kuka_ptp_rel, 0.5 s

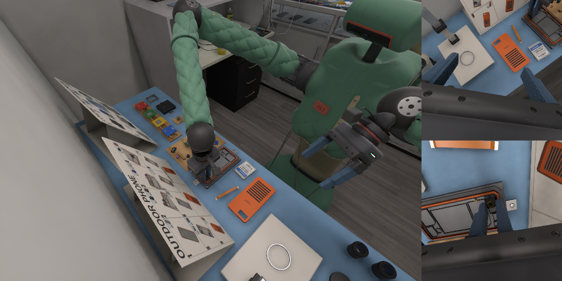R joints -53 142 51 113 112 -65 -33, 709 -156 861, 1 3 -100, 100 6 1, 15. L joints 103 53 -69 142 -100 85 -139, 552 115 1067, 62 -27 -73, -65 -70 -29, 110. Torso joints 460. Base. Camera 914 155 1483, -40 -52 -75, -77 64 -4

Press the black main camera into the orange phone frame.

R: PTP_REL {A1 -0.17, A2 0.36, A3 -0.31, A4 -0.15, A5 0.11, A6 -0.24, A7 0.43}
R: GRIP(12.8)
